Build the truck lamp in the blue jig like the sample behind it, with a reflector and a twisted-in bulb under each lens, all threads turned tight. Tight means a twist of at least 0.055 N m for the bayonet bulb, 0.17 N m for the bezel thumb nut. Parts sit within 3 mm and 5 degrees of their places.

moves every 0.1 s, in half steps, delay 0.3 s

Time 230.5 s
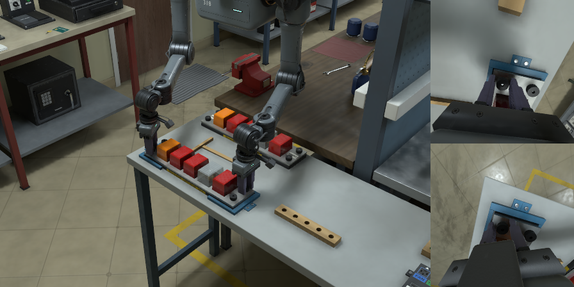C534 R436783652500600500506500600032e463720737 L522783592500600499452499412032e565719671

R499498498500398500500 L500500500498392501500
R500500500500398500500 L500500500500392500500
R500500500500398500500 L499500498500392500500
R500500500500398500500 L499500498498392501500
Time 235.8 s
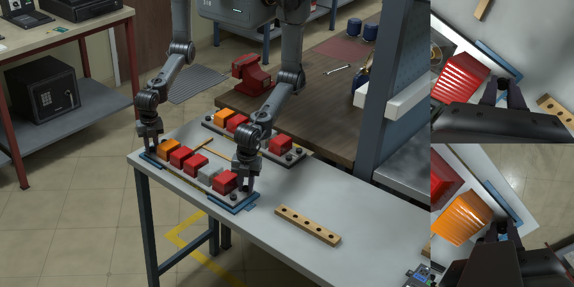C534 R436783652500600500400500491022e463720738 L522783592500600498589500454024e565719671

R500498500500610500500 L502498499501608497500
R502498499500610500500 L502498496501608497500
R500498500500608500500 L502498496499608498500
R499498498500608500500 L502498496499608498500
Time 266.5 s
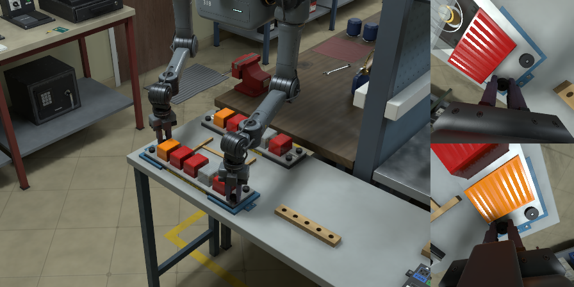C534 R447783664500600500404500473024e466719751 L511783580499600498591500459024e558719657

R500500500500610500500e493502478 L502500499501608497500
R502500499500608500500 L503500498499608498500
R502500499500608500500 L503500498499608498500
R502500499500608500500 L502500496501608497500
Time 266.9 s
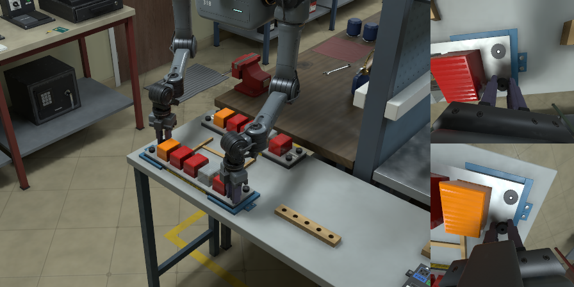C534 R447783664500600500415500553024e465719748 L511783581500600499532499405024e558719652

R500500500500608500500 L503500498501608497500
R500500500500608500500 L503498498499608498500e507496481
R500500500500608500500e501500490 L503498498501608497500e502498499
R501500502500608500500e499500503 L502498499501608497500e498500501
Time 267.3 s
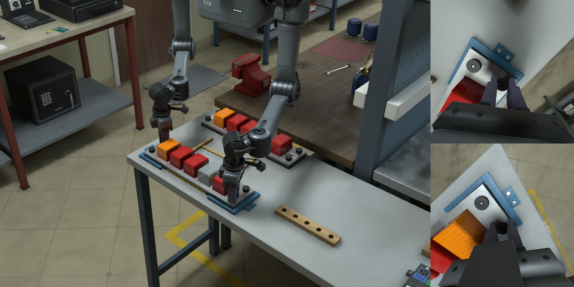C534 R447783664500600500482500598024e464720743 L511783581499600500451499413024e558718645

R501500502500608500500e498500501 L502498499501608497500e498500501
R500500500500608500500e497500499 L502498499501608497500e498500501
R500500500500608500500e497500502 L501498497501608497500e500500500
R500500500500608500500e498500504 L501498497501608497500e498500501
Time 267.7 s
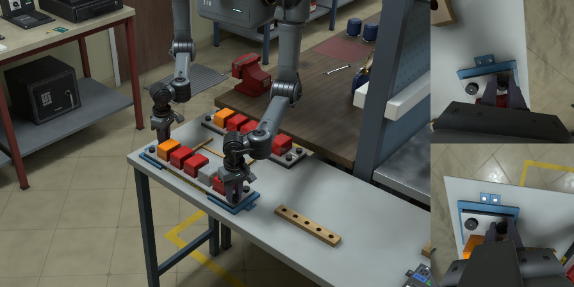C534 R447783664500600500560500580024e465720742 L511783581500600500403500478024e558717645

R500498500500610500500e498500501 L501498497501610497500e500500500
R500498500500610500500e497500499 L502498499501610497500e503498493
R500498500500584500500 L502498499499584498500
R500498500500540500500e497502502 L501498497499540498500e502500492
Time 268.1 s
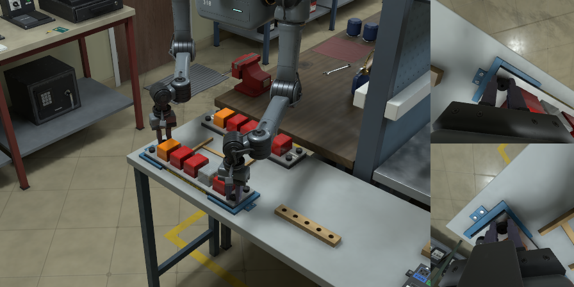C534 R447783664500600500600500510024e465719742 L511783581500600500417500556024e558717645

hold
hold
R500498500500500500500
hold
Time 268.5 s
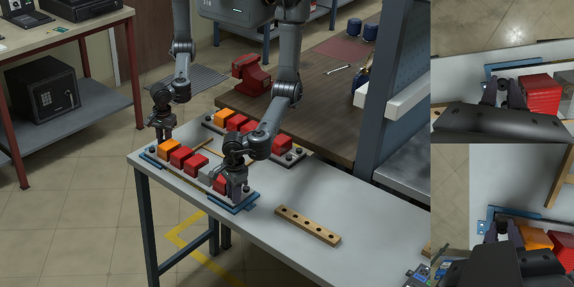C534 R447783664500600500592500461024e465720742 L512783581500600500454500589024e558717644

R500498500500500500510 L502498499499500498510
R500498500500500500508 L502498499499500498508
hold
hold
hold
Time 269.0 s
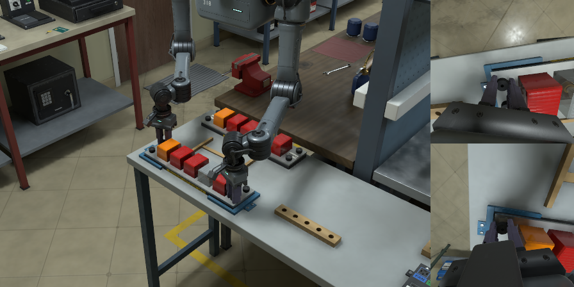C534 R447783664500600500592500461025e465720742 L512783581501600500454500589024e558717644

L498500501500500500500
R501502502500476500500 L498500501500474500500
R500500500500434500500 L500500500498430501500
R498500501500406500500 L499502503498402501500
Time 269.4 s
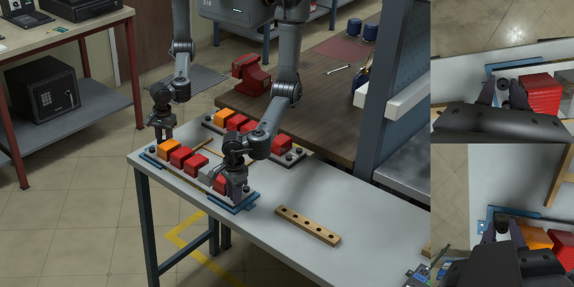C534 R447782664500600500592500461032e464720742 L512782580501600499454501589032e558717644

R498500501500398500500 L499502503498394501500
R500500500500398500500 L500500500498392501500
R502498499500398500500 L502500499498392501500
R500500500500398500500 L500498500498392501500
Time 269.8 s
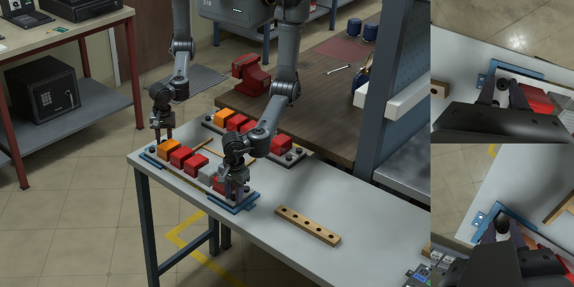C534 R447783664500600500597500522032e464719746 L511783581501600499409501542032e558718650

R498500501500398500500 L498500501498392501500
R500500500499398498500 L500500500500392500500
R500500500499398498500 L502500499498392501500
R502500499500398500500 L500500500498392501500
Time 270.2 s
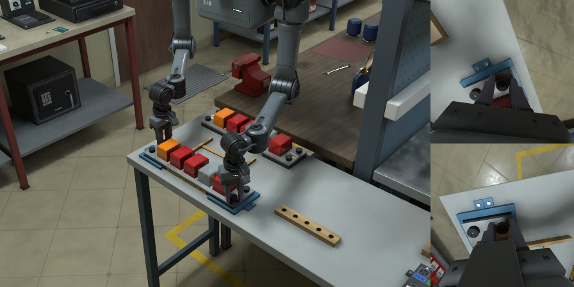C534 R447783664500600500553500585032e465719750 L511783581500600499408500461032e558719655

R501500502500398500500 L499500503500392500500
R500500500500398500500 L497498499498392501500
R499500498500398500500 L499500498498392501500
R500500500500398500500 L502500499500392500500
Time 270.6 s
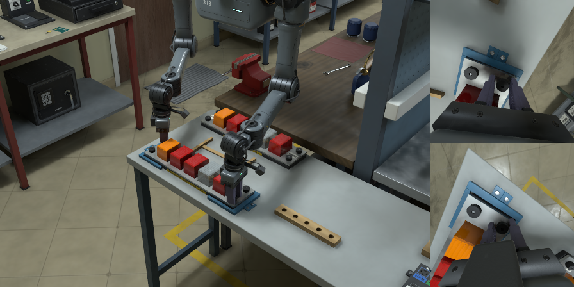C534 R447783664500600500477500597032e466719752 L512783581500600500467500406032e558719658

R500500500500398500500 L500500500500392500500
R500500500500398500500 L500500500498392501500
R500500500500398500500 L500500500498392501500
R500500500502398499500 L500500500500392500500
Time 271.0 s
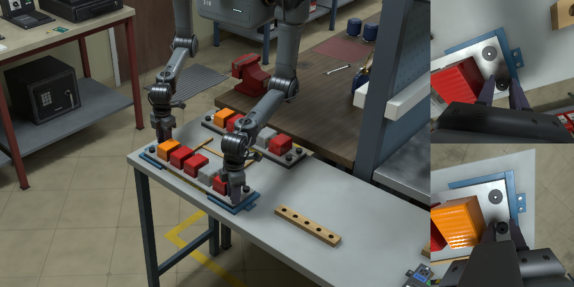C534 R447783664500600500415500553032e466719752 L512782580500600499547499412032e558719658

R502498499502398499500 L499500498500392500500e483498485
R502498499500398500500 L499500498500392500500
R498500501500398500500 L499500503500392500500
R498502501500398500500 L501500502500392500500
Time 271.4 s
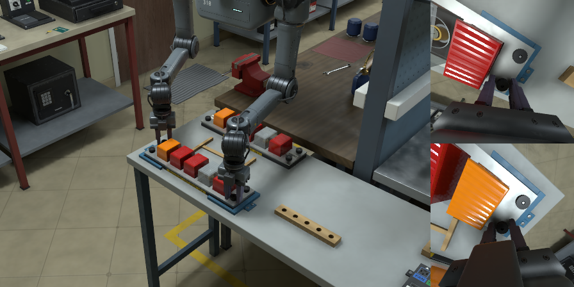C534 R447783664500600500403500477032e467719750 L512783580500600499597499476032e555719657

R501500497500398500500 L502500499500392500500
R501500497500398500500 L499500498500392500500
R500500500500400500500 L500500500500392500500
R501500502502398499500 L500500500500392500500e484496494
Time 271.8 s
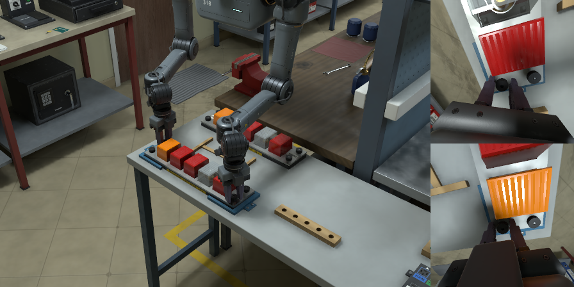C534 R447783664500600500448500415032e466719747 L512783581501600499583500556032e551718654

R500500500502398499500e499500479 L500500500500392500500e501500497
R500500500500398500500e500502493 L503500498499392498500e504502499
R501500502500398500500e502502499 L500500500498392501500e502502499
R500500500500398500500e502500499 L498500501498392501500e500500500
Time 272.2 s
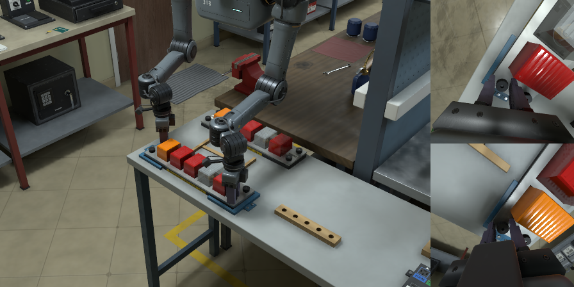C534 R447783664500600500523500403032e464719742 L511783580501600500515500599032e547717652

R500500500500398500500e500500500 L500500500500392500500e502500499
R500500500500398500500e500500500 L502500499500392500500e499498498
R500500500500396500500e501500502 L500500500498390501500e496498501
R500500500500396500500e500500500 L498500501498416501500e497500502
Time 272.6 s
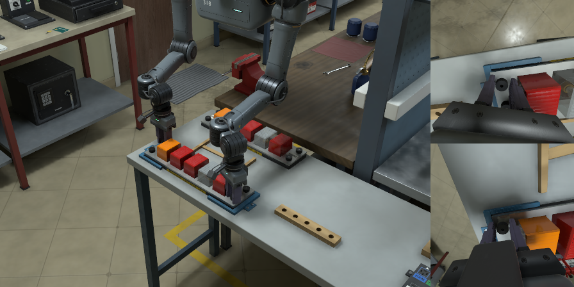C534 R447783664500600500585500447032e464720742 L512783580501600500437501578032e547718652

R500500500500398500500 L500500500500460500500
R500500500500422500500e497500492
R499498498500462500500
R501500502
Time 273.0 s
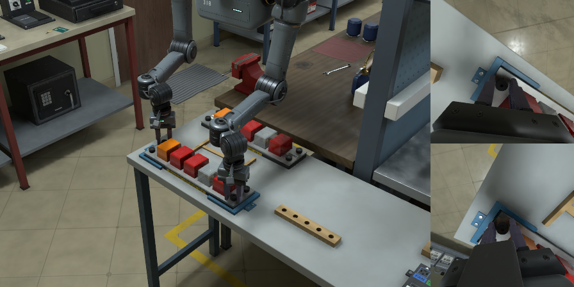C534 R447783664500600500597500523032e464720741 L512783581501600500405501530032e546717652

L501500502
hold
hold
R500500500500500500486 L500500500500500500486
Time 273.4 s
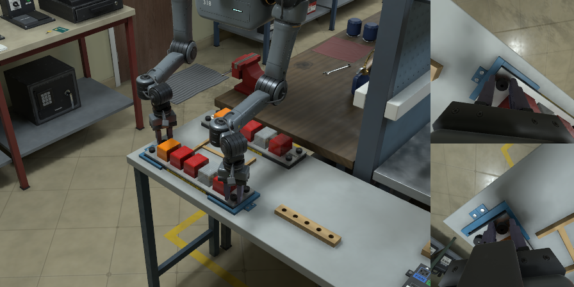C534 R447783664500600500592500539032e464720740 L512783580501600500404501530032e546717652

L500500500
R500500500
hold
hold
R500500500500500500493
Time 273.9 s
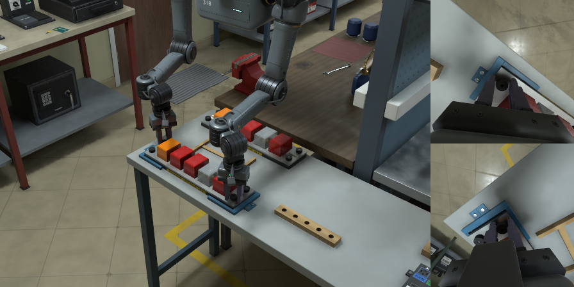C534 R447783664500600500592500539024e464720740 L512782580501600500405501530032e546717652

R500500500500508500500 L500500500500508500500
R500500500500546500500 L500500500500546500500
R500500500500586500500 L500500500500586500492
R500500500500606500500 L501500502502606499500
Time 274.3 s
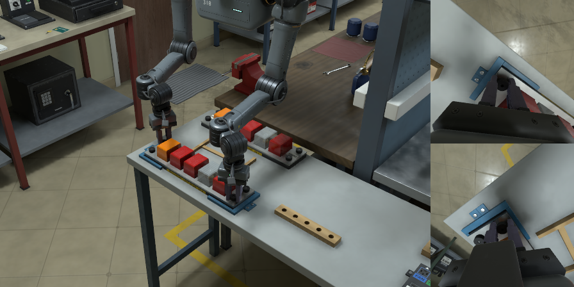C534 R447783664500600500593500537024e464720740 L512782580501600499405501532024e547717652

R500500500500610500500 L501500502502610499500
R501500502500608500500 L501500502502610499500
R501500502500608500500 L500500500502610499500
R500500500500608500500 L500500500502610499500
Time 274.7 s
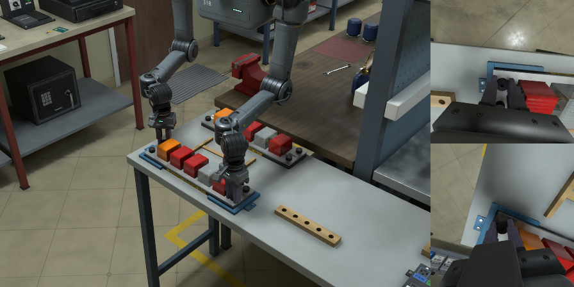C534 R447783664500600500593500464024e466719745 L512783580501600499451501587024e552719654

R500500500500608500500 L500500500502608499500
R500500500500608500500 L500500500502608499500
R500500500500608500500 L503500501502610499500
R500500500500608500500 L503500501501610497500
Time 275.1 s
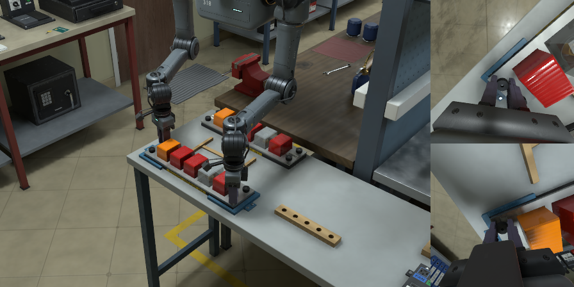C534 R447783664500600500537500407024e467719749 L511783580501600499531501595024e556719657

R501500502500610500500 L502500499501608497500
R501500502500608500500 L502500499501608497500
R501500502500608500500 L502500499501608497500
R500500500500608500500 L502500499501608497500
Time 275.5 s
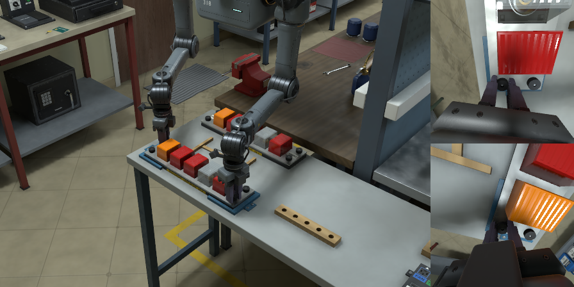C534 R447783664500600500456500410024e467719752 L511783580500600499591500540024e558719658

R500500500500608500500 L502500499501608497500
R500500500500608500500 L502500499501608497500
R500500500500608500500 L502500499501608497500
R500500500500608500500 L502500499499608496500
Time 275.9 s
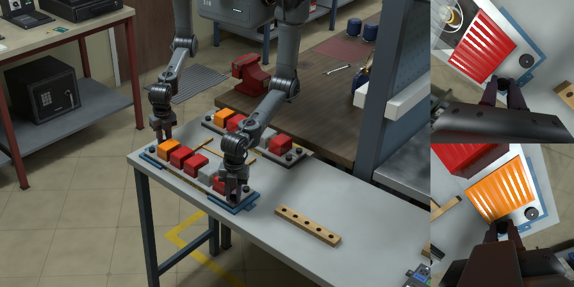C534 R447783664500600500404500473024e466719752 L511783580499600499591500459024e558719658

R500500500500608500500e495502482 L502500499499608496500e502496470
R500500500500608500500 L502500499501608497500
R500500500500608500500 L501500497499608498500
R500500500500608500500 L501500497499608498500
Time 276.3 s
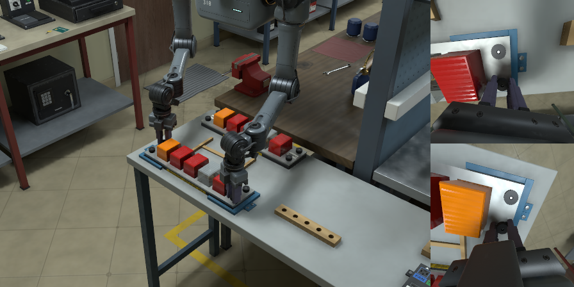C534 R447783664500600500415500552024e465719749 L511783581500600499532499405024e558719654

R500500500500608500500 L501500497501608497500
R502498499500608500500 L501500497501608497500
R502498499500608500500 L502500499501608497500e503496479
R502498499500608500500e501500490 L502500499502608499500e498500497
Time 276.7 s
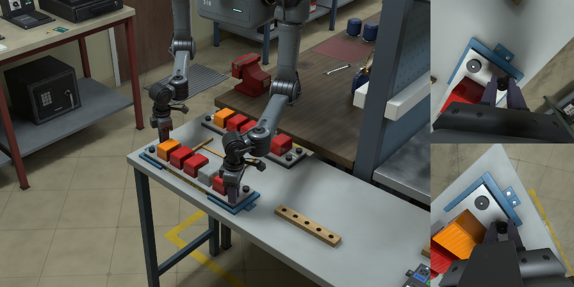C534 R447783664500600500481500598024e464719745 L511783581500600499451499413024e558718647

R500498500500608500500e501500502 L502498499502608499500e494500502
R501498502500608500500e498500501 L500498500501610497500e496500501
R500498500500610500500e498500501 L500498500501610497500e496502501
R500498500500610500500e499500503 L500498500501608497500e496500501
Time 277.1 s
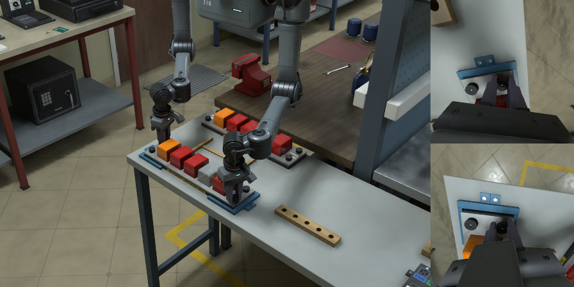C534 R447783664500600500560500580024e465719742 L512783581500600499403500477024e559717645

R500498500500608500500e498500501 L502498499501610497500e497500502
R500498500500608500500e498500501 L502498499501610497500e496500498
R500498500500602500500e497500502 L502498499501600497500e498498489
R500498500500564500500 L502498499501564497500
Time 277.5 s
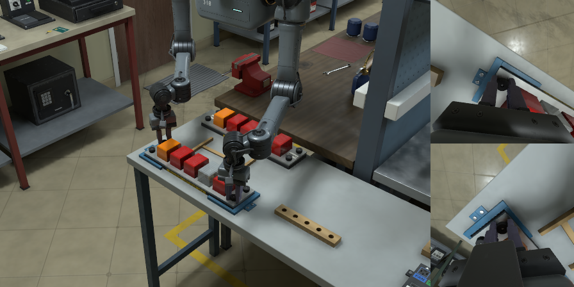C534 R447783664500600500600500510024e465719742 L511783581500600499418500557024e558717645

hold
hold
R500498500500500500500
hold
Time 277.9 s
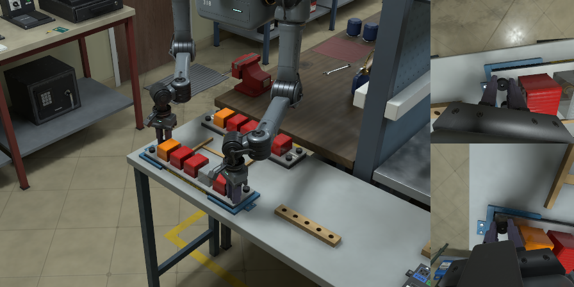C534 R447783664500600500592500462024e465720742 L511783581500600500454500589024e559717643

R500498500500500500510 L502498499500500500510
R500498500500500500508 L502498499500500500508
hold
hold
hold
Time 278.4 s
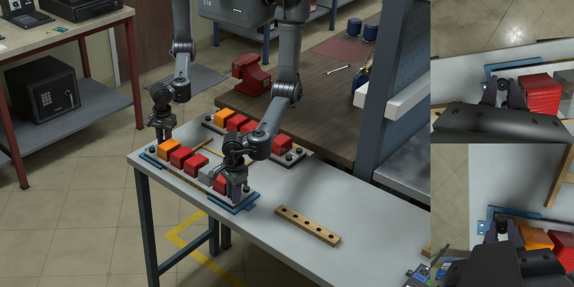C534 R447783664500600500592500461029e465720742 L511783581500600500454500589024e559717643

hold
R501500502500476500500 L498502501500476500500
R500500500500430500500 L498500501500432500500
R498500501500400500500 L499500503500400500500
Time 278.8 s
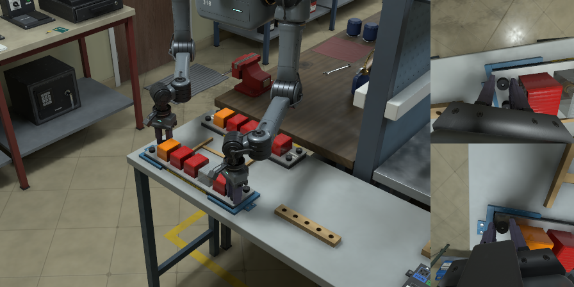C534 R447783664500600500592500462032e464720742 L512782580500600500454500589032e558717643

R498500501500392500500 L499500503498392501500
R500500500500392500500 L500500500497392499500
R502500499500392500500 L502500499497392499500
R500500500498392501500 L500500500498392501500
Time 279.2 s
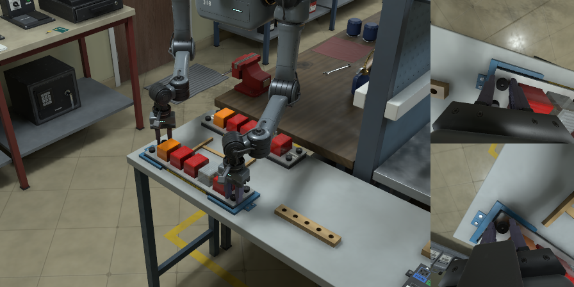C534 R447783664500600500596500526032e464719746 L511783581500600500409500542032e557718649

R499500503499392498500 L498500501498392501500
R501500502499392498500 L498500501498392501500
R501500497500392500500 L502500499498392501500
R500500500500392500500 L502500499500392500500
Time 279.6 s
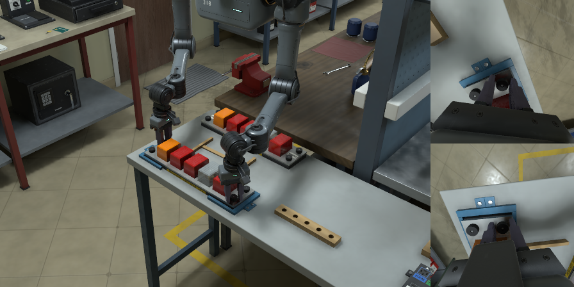C534 R447783664500600500545500589032e465719750 L511783581500600500408500461032e558719655

R498498501500392500500 L500500500500392500500
R500500500500392500500 L497498499498392501500
R500500500500392500500 L500500500498392501500
R500500500500392500500 L500500500500392500500
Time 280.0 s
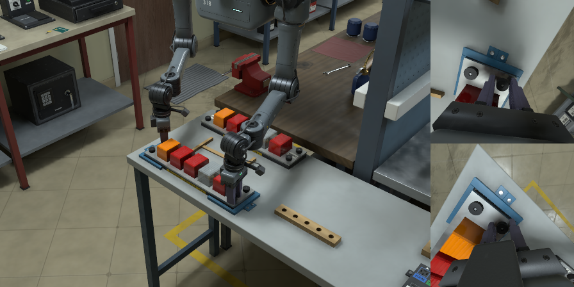C534 R447783664500600500465500594032e466719752 L512783580500600500467500406032e558719657

R502500499500392500500 L500500500500392500500
R502500499500392500500 L500500500498392501500
R500500500502392499500 L500500500500392500500
R500500500502392499500 L498500501500392500500
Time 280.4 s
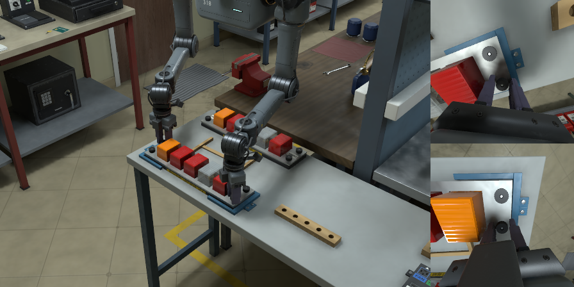C534 R447783664500600500407500537032e466719752 L511783580500600499547499412032e558719658

R499500498500392500500 L499498498499392498500e485498484
R500500500500392500500 L502500499500392500500
R500498500500392500500 L500500500498392501500
R500500500500392500500e496504472 L500500500500392500500
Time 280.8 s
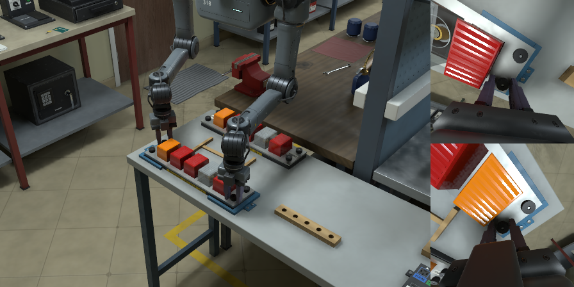C534 R447783664500600500410500456032e466719749 L512783580501600499597499476032e555719657

R500500500500392500500 L500500500500392500500
R499500498500390500500 L499500498500392500500
R500500500502392499500e495498482 L500500500500392500500
R500500500502392499500e502498492 L500500500500392500500e486496493
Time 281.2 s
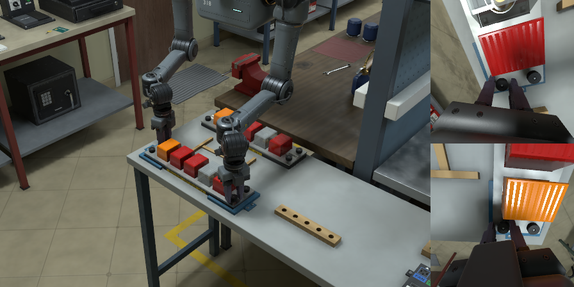C534 R447783664499600499472499404032e465720744 L512783580500600499583500555032e551719654

R500500500500392500500e502500496 L501500502500392500500e505500497
R503502501500392500500e502502499 L504502502500392500500e506502498
R502500499500390500500e501500502 L500500500500392500500e502500499
R500498500500390500500e501500502 L499498498500390500500e496498498
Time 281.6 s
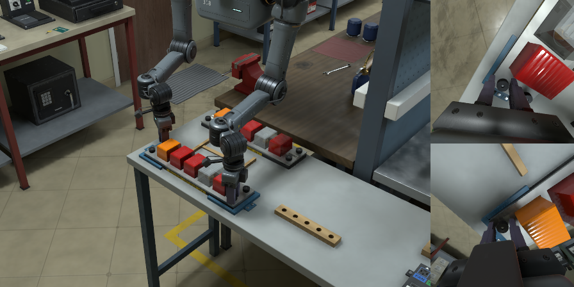C534 R447783664500600500552500414032e464720742 L512783581501600499515500599032e547718652

R500500500500392500500e500500500 L500498500498390501500e494498499
R500500500500392500500e499500498 L500500500498392501500e498500501
R498500501500390500500e496500493 L500502500500392500500e503500501
R500500500500416500500 L502500499500416500500e502500499
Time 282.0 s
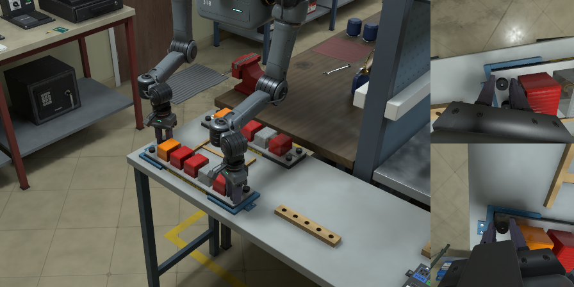C534 R447783664500600500598500480032e465720742 L512782580500600500437501578032e546717652

R499500498500460500500 L500500500500458500500
R500500500
hold
hold
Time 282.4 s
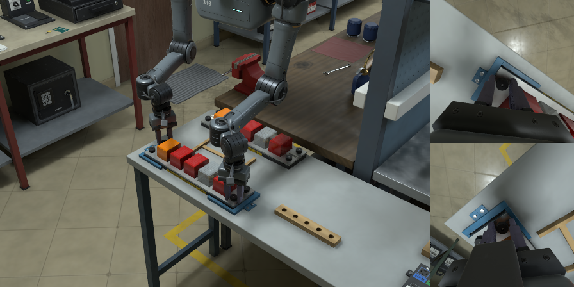C534 R447783664500600500592500539032e464720740 L512783580500600500404501529032e546717652

R500500500500500500486 L500500500500502500486
hold
hold
hold
